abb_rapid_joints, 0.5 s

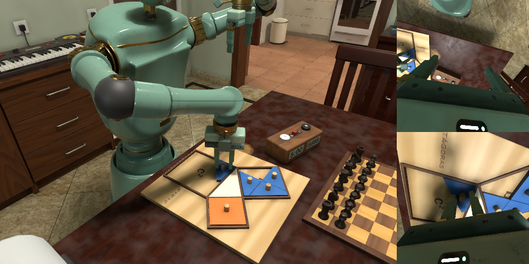R joints 113 29 -109 104 -113 87 -72, 510 -111 42, 0 0 -100, 87 50 0, 29. L joints 128 51 -70 127 -108 140 -148, 358 202 302, 0 0 -100, 0 100 0, 110. Torso joints 190. Base. Camera 869 -690 592, -52 66 -54, 79 61 -1
T_ROB_R: MoveAbsJ [112.9,28.6,-109.4,103.5,-112.9,86.9,-71.6], vmax, fine, tool0;
T_ROB_R: g_MoveTo 29.5;
T_ROB_L: MoveAbsJ [128.3,50.9,-69.7,127.5,-107.9,140.3,-148.4], vmax, fine, tool0;
T_ROB_L: g_MoveTo 110.0;
Set_torso [190.0];
Set_base [0.0,0.0,0.0];

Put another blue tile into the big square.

T_ROB_R: MoveAbsJ [114.6,28.6,-108.8,102.8,-111.4,88.3,-73.8], vmax, fine, tool0;
T_ROB_R: g_MoveTo 45.5;
Set_base [0.1,0.2,0.0];
